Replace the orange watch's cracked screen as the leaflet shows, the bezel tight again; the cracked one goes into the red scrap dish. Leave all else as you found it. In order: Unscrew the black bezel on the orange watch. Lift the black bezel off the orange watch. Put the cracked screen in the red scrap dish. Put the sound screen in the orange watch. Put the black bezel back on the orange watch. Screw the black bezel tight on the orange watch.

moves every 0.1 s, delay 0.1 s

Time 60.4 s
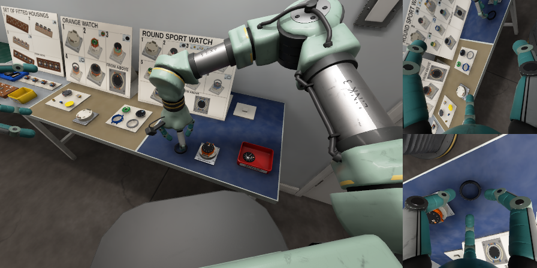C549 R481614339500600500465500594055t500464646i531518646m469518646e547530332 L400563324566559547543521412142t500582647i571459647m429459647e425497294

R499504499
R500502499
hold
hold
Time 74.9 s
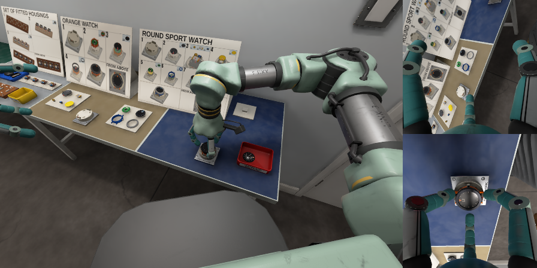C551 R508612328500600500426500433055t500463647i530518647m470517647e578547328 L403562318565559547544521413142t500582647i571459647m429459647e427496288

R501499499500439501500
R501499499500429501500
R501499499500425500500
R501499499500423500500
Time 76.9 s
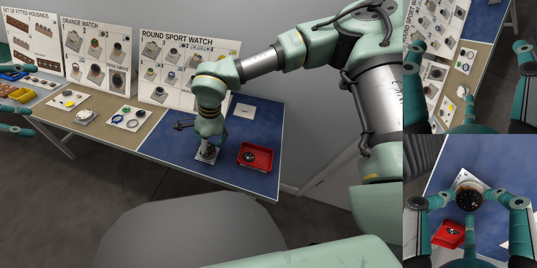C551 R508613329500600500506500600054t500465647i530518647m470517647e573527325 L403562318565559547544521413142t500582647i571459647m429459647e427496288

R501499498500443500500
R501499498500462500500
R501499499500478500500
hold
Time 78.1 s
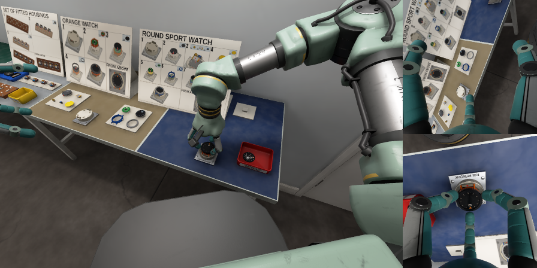C551 R508613329500600500446500584043t500470647i526515646m475515647e572525325 L403562318565559547544521413142t500582647i571459647m429459647e427496288

Rt500500499i496498500m502499500
Rt500501499i499500500m502499499
R500500499t500506498i495497498m507496497
Rt500508498i493496497m508495496
Rm508495497
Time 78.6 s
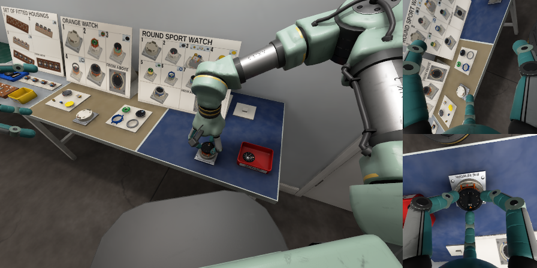C551 R508613329500600500446500584038t500473646i524514646m477513646e572525325 L403562318565559547544521413142t500582647i571459647m429459647e427496288

hold
Ri495497498m507496497
Rt500504499i493496498m508495497
R501501498500503500500t500505498i492496497m510495496
R501501499500514500500
R501501499500529500500t500507498i490495496m512493495
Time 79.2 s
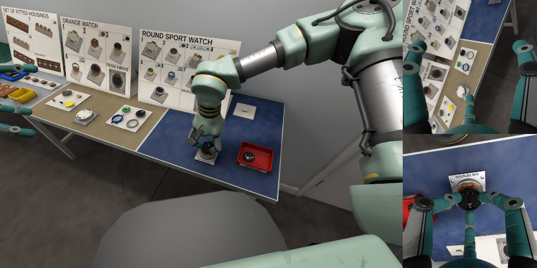C551 R508613329500600500449500586033t500476645i522512645m478512646e572525325 L403562318565559547544521413142t500582647i571459647m429459647e427496288

R501501499500547500500t500508498i489494496m513493495
R501501499500561500500
R501501499500571500500
R502501499500576501500
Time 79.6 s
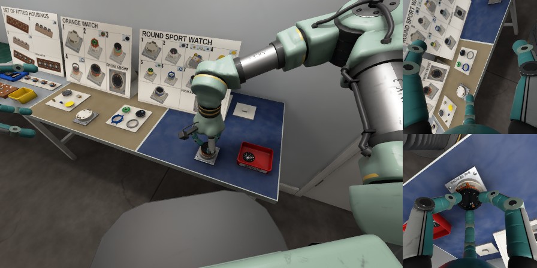C551 R508613329500600500502500600033t500476646i522512646m479512646e573527325 L403562318565559547544521413142t500582647i571459647m429459647e427496289

R502501499500578501500
R501501498500578500500
R501501498500578500500
R501501498500578500500e502511502
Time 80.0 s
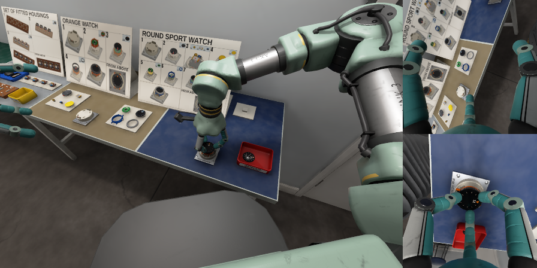C551 R509613329500600500574500567033t500476646i522512646m479512646e575531326 L403562318565559547544521413142t500582647i571459647m429459647e427496289

R501501498500578500500
R501501498500578500500
R501501499500578500500
R501501499500578500500
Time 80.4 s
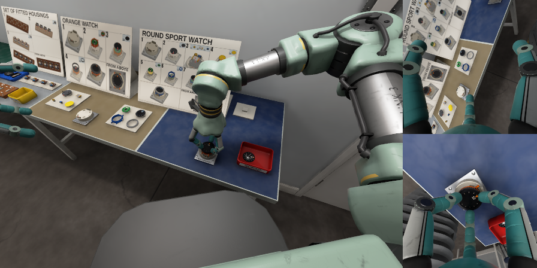C551 R509612329500600500600500492033t500476646i522512646m479512646e576534326 L403562318565559547544521413142t500582647i571459647m429459647e427496289

R500501499500578500500
R500501499500578500500
R500501498500579500500
R500501498500579500500
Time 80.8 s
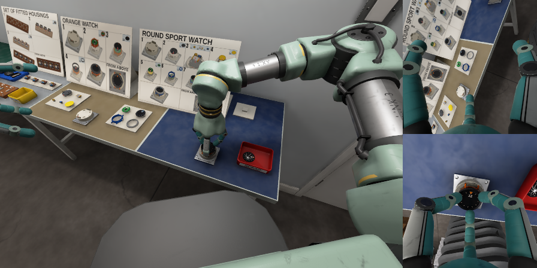C551 R508612328500600500562500421033t500476646i522512646m479513646e577539327 L403562318565559547544521413142t500582647i571459647m429459647e427496289

R500501499500578500500
R500501499500578500500
R500501499500578500500
R500501499500577500500
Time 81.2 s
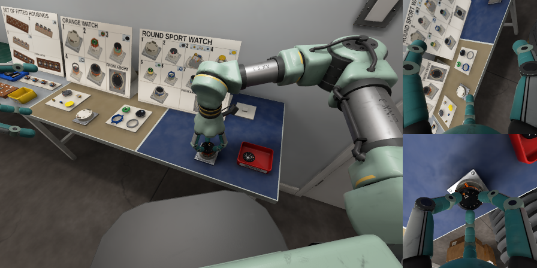C551 R508612328500600500484500401033t500476646i522512646m479513646e578544328 L403562318565559547544521413142t500582647i571459647m429459647e427496288

R501501499500569500500
R501501499500558500500
R501501499500539500500
R501501499500523500500
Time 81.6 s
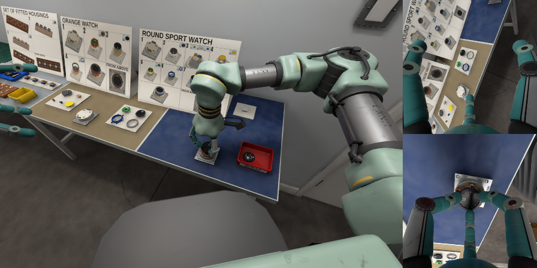C551 R508612328500600500428500431033t500476646i522512646m479512646e578549328 L403562318565559547544521413142t500582647i571459647m429459647e427496288

hold
hold
hold
hold
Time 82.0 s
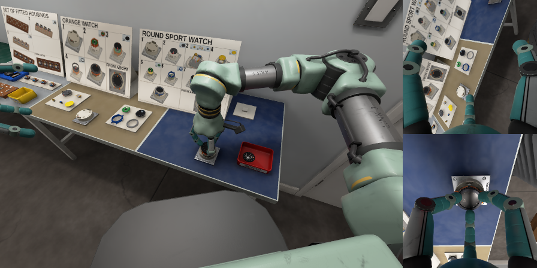C551 R508613328500600500422500438033t500476646i522512646m479512646e578549328 L403562318565559547544521413142t500582647i571459647m429459647e427496288

R501499499500500500500
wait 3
Ri489494495
R501500498500499500500t500505498i492496497m509495496
Rt500497499i500501499m500500498
R501500498500500500500t500490500i507505500m492504500
R501499499t500489501i509506501m491506501
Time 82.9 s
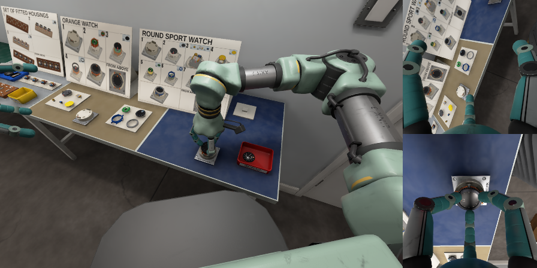C551 R508613328500600500422500437036t500473645i523513645m478513645e578549328 L403562318565559547544521413142t500582647i571459647m429459647e427496288

R501498499500499500500t500489501m491505501
R501498499500487501500t500496501m496503501
R501498499500472500500i501501500
R501499499500453500500t500501500
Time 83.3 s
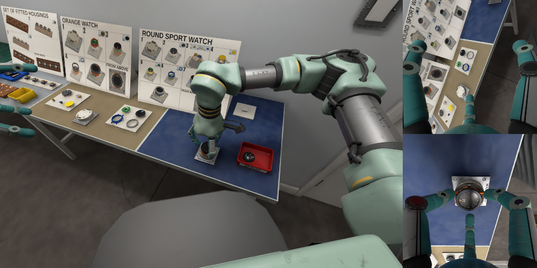C551 R508613328500600500429500429055t500464647i530517647m470518647e578549328 L403562318565559547544521413142t500582647i571459647m429459647e427496288

R501499499500439500500
R501499499500430500500
R501499499500425500500
R502499499500424500500
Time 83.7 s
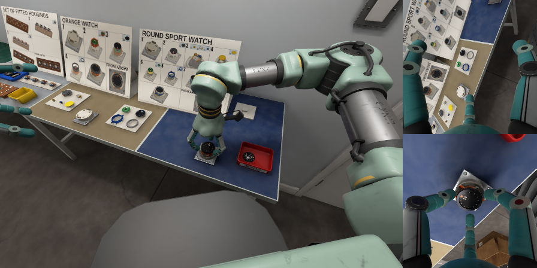C551 R508613328500600500490500401054t500465646i530518646m470518647e578544328 L403562318565559547544521413142t500582647i571459647m429459647e427496288

R502499499500423500500
R501499500500423500500
R501499499500423500500
R501499500500423500500
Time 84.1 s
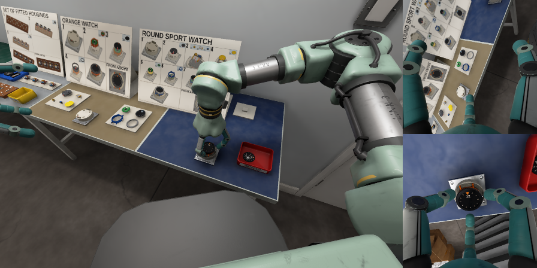C551 R509613328500600500566500425054t500465646i530518646m470518647e577539327 L403562318565559547544521413142t500582647i571459647m429459647e427496288

R501499500500423500500
R501499500500423500500
R500499500500423500500
R500499500500423500500
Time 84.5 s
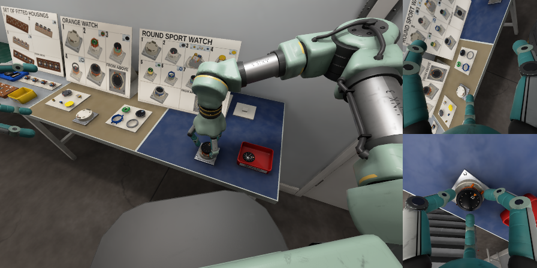C551 R509613329500600500600500497054t500465646i530518646m470518647e576534326 L403562318565559547544521413142t500582647i571459647m429459647e427496288

R500499499500423500500
R501499499500423500500
R500499499500423500500
R500499499500422500500
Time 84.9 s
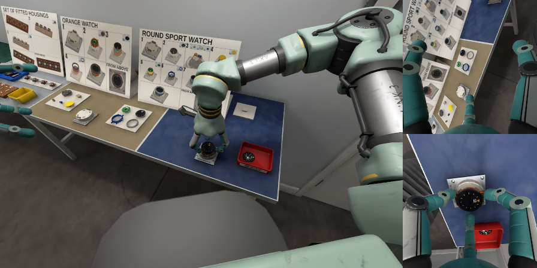C551 R509613329500600500571500571054t500465646i530518646m470518647e575531326 L403562318565559547544521413142t500582647i571459647m429459647e427496288

R500499499500422500500
R500499500500423500500
R500499499500425500500
R500499499500432500500
